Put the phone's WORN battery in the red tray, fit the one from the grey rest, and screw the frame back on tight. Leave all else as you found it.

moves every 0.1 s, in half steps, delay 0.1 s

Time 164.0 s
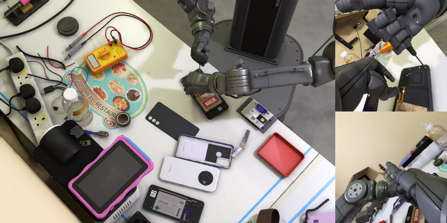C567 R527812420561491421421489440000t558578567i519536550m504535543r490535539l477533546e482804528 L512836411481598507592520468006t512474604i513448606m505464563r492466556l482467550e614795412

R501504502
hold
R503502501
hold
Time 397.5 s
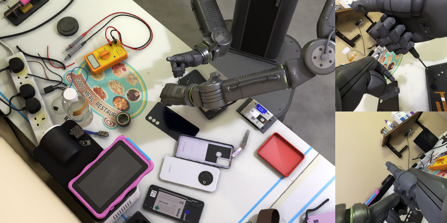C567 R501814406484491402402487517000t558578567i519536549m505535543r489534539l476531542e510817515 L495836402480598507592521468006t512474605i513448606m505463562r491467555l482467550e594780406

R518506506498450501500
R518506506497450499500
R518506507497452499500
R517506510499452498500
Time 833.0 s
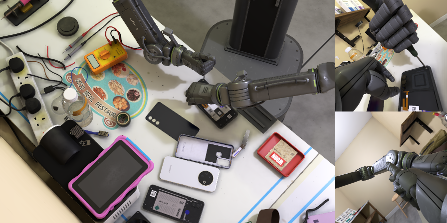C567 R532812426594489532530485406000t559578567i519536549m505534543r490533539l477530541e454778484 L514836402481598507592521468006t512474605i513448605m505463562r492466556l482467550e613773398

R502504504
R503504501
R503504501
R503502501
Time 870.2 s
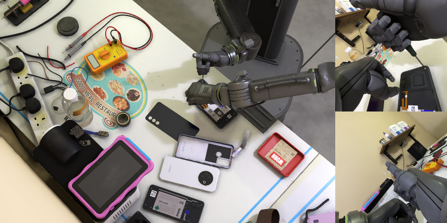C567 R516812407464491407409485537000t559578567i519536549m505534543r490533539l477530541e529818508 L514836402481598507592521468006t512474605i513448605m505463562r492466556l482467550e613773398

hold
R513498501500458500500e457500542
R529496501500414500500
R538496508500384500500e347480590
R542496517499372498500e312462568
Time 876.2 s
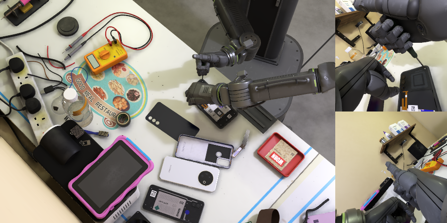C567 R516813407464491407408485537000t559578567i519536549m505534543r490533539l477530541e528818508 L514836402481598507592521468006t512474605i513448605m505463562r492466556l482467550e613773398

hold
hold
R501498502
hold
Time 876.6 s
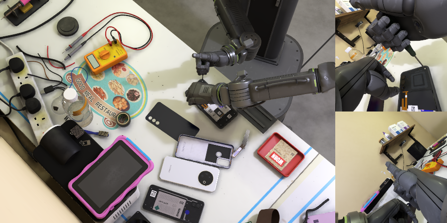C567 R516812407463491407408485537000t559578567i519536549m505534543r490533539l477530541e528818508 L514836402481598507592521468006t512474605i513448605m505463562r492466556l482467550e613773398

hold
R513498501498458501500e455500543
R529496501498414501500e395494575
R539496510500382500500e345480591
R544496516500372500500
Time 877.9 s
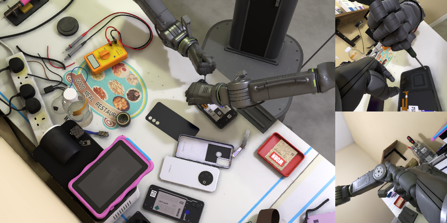C567 R534811420599488495493483402000t559578567i519536549m505534543r490533539l477530541e456784496 L514836402481598507592521468006t512474605i513448605m505463562r492466556l482467550e613773398

R487510536504408509500
R491508521503448507500
R497506508
R502504504
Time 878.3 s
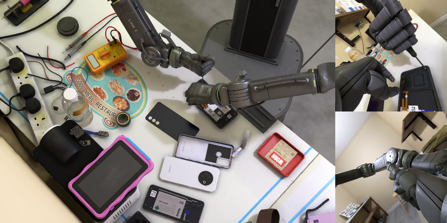C567 R532813426594491534532485407000t559578567i519536549m505534543r490533539l477530541e454778483 L514836402481598507592521468006t512474605i513448605m505463562r492466556l482467550e613773398

R501504502
R503504501500498500500
hold
hold
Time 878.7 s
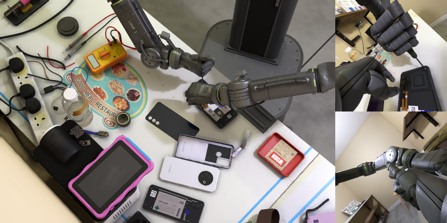C567 R532813426593491535534485407000t559578567i519536549m505534543r490533539l477530541e455778483 L514836403481598507592521468006t512474605i513448605m505463562r492466556l482467550e613773398

hold
R500504500
R500506500500502500500
R501506497502510499500
R502506495501520497500
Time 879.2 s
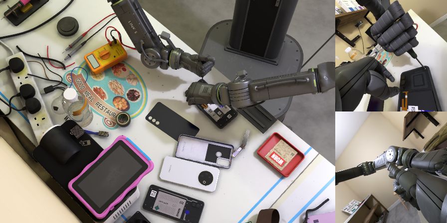C567 R532814426593492535533485407000t559578567i519536549m505534544r490533539l477530541e455778483 L514836403481598507592521468006t512474605i513448605m505463562r492466556l482467550e613773398

R503506492501530497500
R504506490501538497500
R505506487501544497500
R505504485501548497500
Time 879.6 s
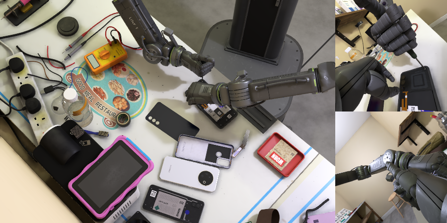C567 R532814424598492518516484403000t559578567i519536549m505534544r490533539l477530541e454780490 L514836403481598507592521468006t512474605i513448605m505463562r492466556l482467550e613773398

R503504486501548497500
R503504486501548497500
R500506485501548497500
R500506485501548497500e527540549
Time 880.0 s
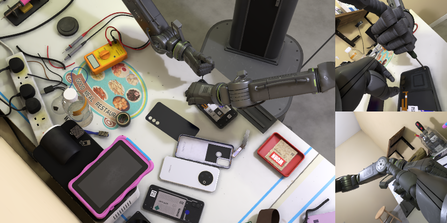C567 R533814420599492490489484402000t559578567i519536549m505534544r490533539l477530541e456785499 L514836403481598507592521468006t512474605i513448605m505463562r492466556l482467550e613773398

R498506486501548497500
R498504486501548497500
R496504486499548498500
R496504486499550498500
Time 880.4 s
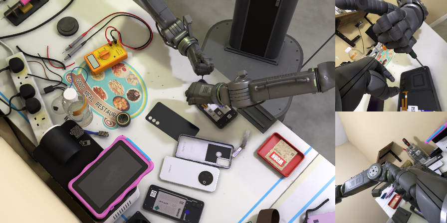C567 R532814416593492463462485409000t559578567i519536549m505534544r490533539l477530541e462793508 L514836403481598507592521468006t512474605i513448605m505463562r492466556l482467550e613773398

R494504485498554496500
R492504486498558496500
R489504485499562498500
R488504486499564498500e612562544
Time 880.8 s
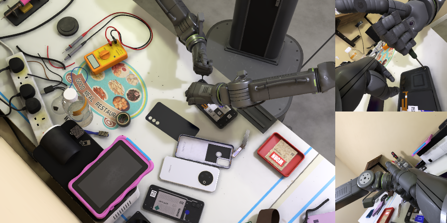C567 R531814413577491436436484425000t559578567i519536549m505534543r490533539l477530541e477804518 L514836403481598507592521468006t512474605i513448605m505463562r492466556l482467550e613773398

R486504486499566498500e615556532
R484504487501566497500
R482506488501566497500
R481504491501566497500
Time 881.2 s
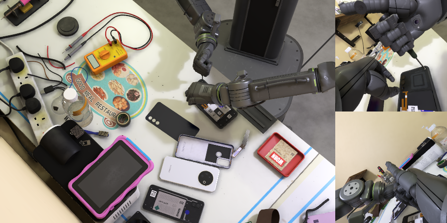C567 R527814409548491413413484454000t559578567i519536549m505534544r490533539l477530541e496812523 L514836403481598507592521468006t512474605i513448605m505463562r492466556l482467550e613773398

R482504493499566498500
R481504495499566498500
R480504498499566498500e587520459
R480504500499566498500e573516448
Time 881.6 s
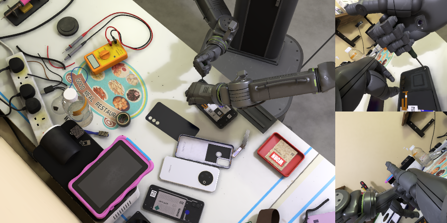C567 R523814407512492401402485490000t559578567i519536549m505534544r490533539l477530541e515817520 L514836403481598507592521468006t512474605i513448605m505463562r492466556l482467550e613773398

R480504500499562498500
R481504501499556498500
R486504504499548498500
R489504505498538501500e538500460
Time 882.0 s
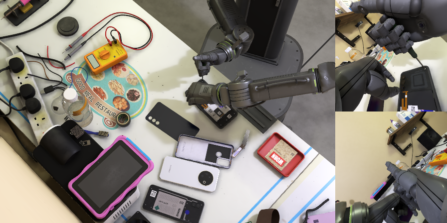C567 R518814407477492403404485524000t559578567i519536549m505534544r490533539l477530541e526818511 L514836402481598507592521468006t512474605i513448605m505463562r492466556l482467550e613773398

R493500503498524501500e515500470
R494496502
R496492502
R499488503
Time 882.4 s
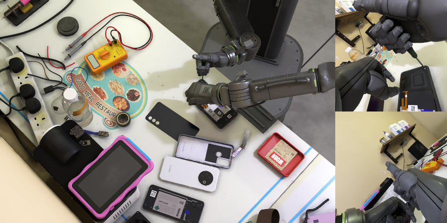C567 R516814407464492407408484537000t559578567i519536549m505534544r490533539l477530541e528818508 L514836402481598507592521468006t512474605i513448605m505463562r492466556l482467550e613773398

R501490502
hold
hold
hold
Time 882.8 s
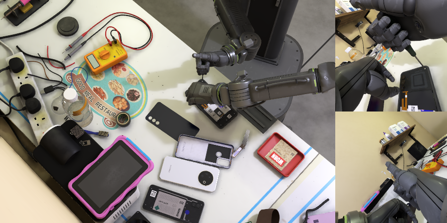C567 R516812407464491407408485537000t559578567i519536549m505534543r490533539l477530541e528818508 L514836402481598507592521468006t512474605i513448605m505463562r492466556l482467550e613773398

R513498501500460500500e459500541
R527496502500418500500
R538496508500386500500e353482590
R541496515500376500500
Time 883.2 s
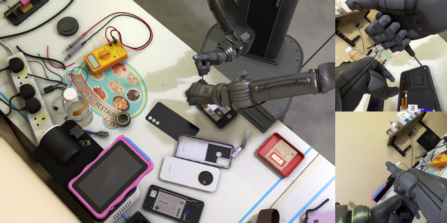C567 R521812406499491400401485502000t559578567i519536549m505534543r490533539l477530541e516817517 L515836402480598507592521468006t512474605i513448605m505463562r492466556l482467550e613773398

R542500522500372500500
R537504526500378500500
R523508523503412501500
hold
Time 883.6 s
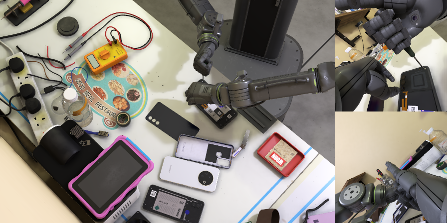C567 R529812410562490422422485439000t559578567i519536549m505534543r490533539l477530541e484808520 L514836402481598507592521468006t512474605i513448605m505463562r492466556l482467550e613773398

R503506507
R503504503
R503504501
R503504501
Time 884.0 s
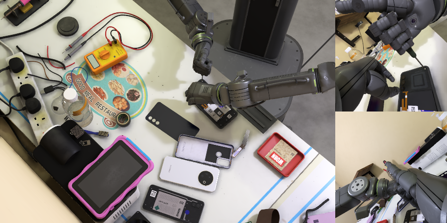C567 R530813411568491427427485434000t559578567i519536549m505534543r490533539l477530541e480806520 L514836403481598507592521468006t512474605i513448605m505463562r492466556l482467550e613773398

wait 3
R501504502
R499506503
R496506502499508498500
R495506498499518498500
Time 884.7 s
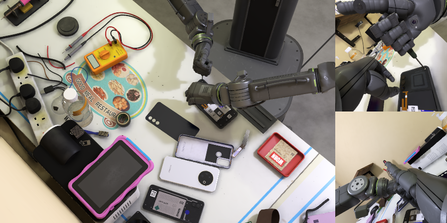C567 R530814411568492427427484434000t559578567i519536549m505534544r490533539l477530541e481806520 L514836403481598507592521468006t512474605i513448605m505463562r492466556l482467550e613773398

R494506496499530498500
R492506492499538498500
R490506491499544498500
R488506492499546498500
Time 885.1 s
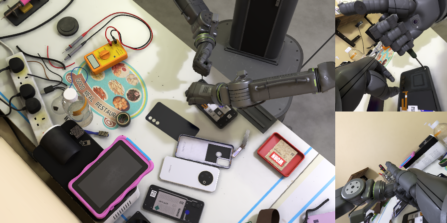C567 R528814410554492417417484447000t559578567i519536549m505534543r490533539l477530541e491811522 L514836403481598507592521468006t512474605i513448605m505463562r492466556l482467550e613773398

R487506495499548498500e579528497
R487506495499548498500
R485504495498548496500
R486504497497548497500
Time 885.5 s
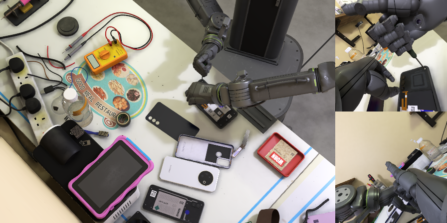C567 R525814408530493405405484471000t559578567i519536549m505534543r490533539l477530541e505815522 L514836403481598507592521468006t512474605i513448605m505463562r492466556l482467550e613773398

R486504497497548499500
R486504497497548499500
R484504498497548499500
R485504500497548499500
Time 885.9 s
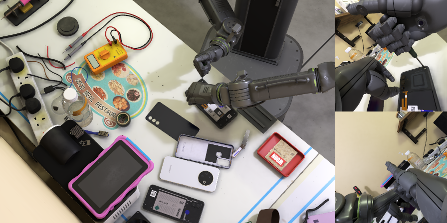C567 R521814407503492400401484498000t559578567i519536549m505534543r490533539l477530541e518817518 L514836403481598507592521468006t512474605i513448605m505463562r492466556l482467550e613773398

R486504502497546499500
R486504502497546499500
R486504504497542499500e537502454
R489504505497536499500e517502454
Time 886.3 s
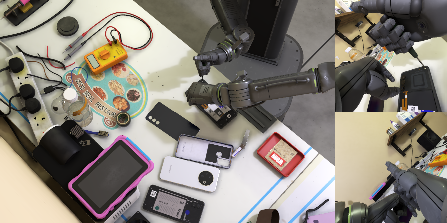C567 R518814407476493403404484525000t559578567i519536549m505534543r490533539l477530541e528818512 L514836403481598507592521468006t512474605i513448605m505463562r492466556l482467550e613773398

R493504503e503502466
R494504502497512499500e500502480
hold
R499504503
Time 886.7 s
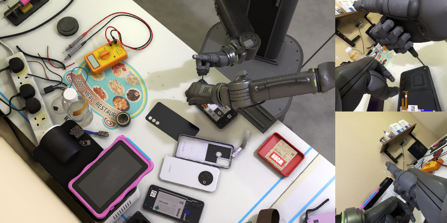C567 R516814407464493407408484536000t559578567i519536549m505534543r490533539l477530541e529818508 L514836403481598507592521468006t512474605i513448605m505463562r492466556l482467550e613773398

hold
hold
R500498500
R500494500
R498490501
